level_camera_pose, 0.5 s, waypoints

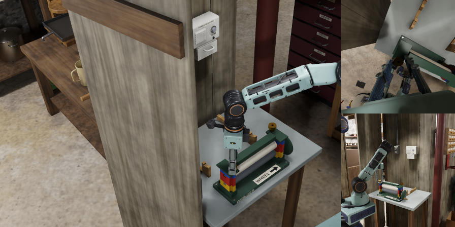R 128 1164 1047, -1 100 0, 18 0 98, 43. Base. Camera 2114, -5 65 75, 100 8 0
R532791512499600500518500598043 B500500500

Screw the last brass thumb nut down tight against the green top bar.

R532791512499600500491500600003
